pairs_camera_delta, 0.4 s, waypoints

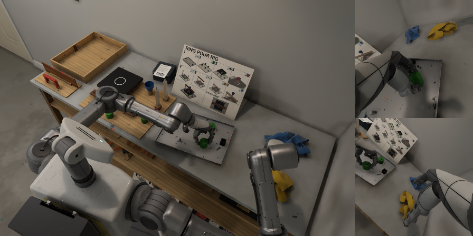R 340 163 1005, 0 64 77, 35 -72 60, 104, tips 9 -10 133, 26 112 135, 7 113 135, -11 43 72. L 131 119 1308, 8 79 61, -96 21 -16, 34, tips 14 -25 134, 27 -75 136, 7 -76 135, -11 -47 60. Base. Camera 2002, 0 -64 -77

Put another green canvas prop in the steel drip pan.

R: position x=+0 y=+0 z=+0 thumb thumb_x=+0 thumb_y=+0 thumb_z=+0 index index_x=+0 index_y=+0 index_z=+0 ring ring_x=+0 ring_y=+0 ring_z=+0 | L: position x=+0 y=+9 z=+11 rotation rx=+0.4 ry=+0.3 rz=+0.0 grip=-15 thumb thumb_x=+3 thumb_y=-29 thumb_z=-9 index index_x=-3 index_y=+16 index_z=-4 middle middle_x=-1 middle_y=+15 middle_z=-5 ring ring_x=+0 ring_y=+1 ring_z=+0 | base forward=+0 left=+0 turn_left=+0.0
